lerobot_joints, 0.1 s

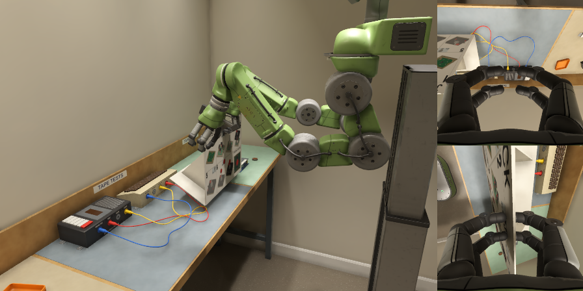R joints -12 -4 92 36 45 -133 59, 587 -111 297, 33 0 -94, 94 -1 33, 1, tips 19 -13 128, 18 5 129, -18 5 130, -18 -12 129. L joints 8 -24 93 72 111 158 13, 506 256 342, 42 6 -90, -1 100 6, 20, tips 19 18 131, 18 -18 131, -18 -18 130, -18 18 131. Torso joints 798. Base. Camera 41 1107 660, 40 -86 -31, -91 -42 -2
{"right_j1.pos": -11.6, "right_j2.pos": -4.4, "right_j3.pos": 91.9, "right_j4.pos": 36.4, "right_j5.pos": 44.8, "right_j6.pos": -132.6, "right_j7.pos": 59.3, "right_grip.pos": 1, "right_thumb_x.pos": 18.7, "right_thumb_y.pos": -12.5, "right_thumb_z.pos": 128.2, "right_index_x.pos": 18.4, "right_index_y.pos": 4.6, "right_index_z.pos": 129.1, "right_middle_x.pos": -18.4, "right_middle_y.pos": 5.2, "right_middle_z.pos": 129.6, "right_ring_x.pos": -18.4, "right_ring_y.pos": -12.1, "right_ring_z.pos": 129.4, "left_j1.pos": 7.7, "left_j2.pos": -23.8, "left_j3.pos": 92.9, "left_j4.pos": 72.5, "left_j5.pos": 111.4, "left_j6.pos": 157.5, "left_j7.pos": 13.4, "left_grip.pos": 16, "left_thumb_x.pos": 18.6, "left_thumb_y.pos": 18.0, "left_thumb_z.pos": 130.9, "left_index_x.pos": 18.4, "left_index_y.pos": -17.8, "left_index_z.pos": 130.8, "left_middle_x.pos": -18.4, "left_middle_y.pos": -17.7, "left_middle_z.pos": 130.5, "left_ring_x.pos": -18.4, "left_ring_y.pos": 17.8, "left_ring_z.pos": 130.9, "t1.pos": 797.9, "forward.pos": 0.0, "left.pos": 0.0, "turn_left.pos": 0.0}

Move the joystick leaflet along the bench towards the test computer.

{"right_j1.pos": -11.5, "right_j2.pos": -4.8, "right_j3.pos": 88.9, "right_j4.pos": 37.8, "right_j5.pos": 42.6, "right_j6.pos": -129.3, "right_j7.pos": 57.1, "right_grip.pos": 0, "right_thumb_x.pos": 18.7, "right_thumb_y.pos": -10.6, "right_thumb_z.pos": 127.0, "right_index_x.pos": 18.4, "right_index_y.pos": -1.0, "right_index_z.pos": 124.6, "right_middle_x.pos": -18.4, "right_middle_y.pos": -1.0, "right_middle_z.pos": 125.3, "right_ring_x.pos": -18.4, "right_ring_y.pos": -4.3, "right_ring_z.pos": 125.9, "left_j1.pos": 7.7, "left_j2.pos": -23.8, "left_j3.pos": 92.9, "left_j4.pos": 72.5, "left_j5.pos": 111.4, "left_j6.pos": 157.5, "left_j7.pos": 13.4, "left_grip.pos": 16, "left_thumb_x.pos": 18.7, "left_thumb_y.pos": 17.4, "left_thumb_z.pos": 130.8, "left_index_x.pos": 18.4, "left_index_y.pos": -17.9, "left_index_z.pos": 130.7, "left_middle_x.pos": -18.4, "left_middle_y.pos": -18.3, "left_middle_z.pos": 130.8, "left_ring_x.pos": -18.4, "left_ring_y.pos": 17.9, "left_ring_z.pos": 130.9, "t1.pos": 798.0, "forward.pos": -0.1, "left.pos": -0.1, "turn_left.pos": 0.0}
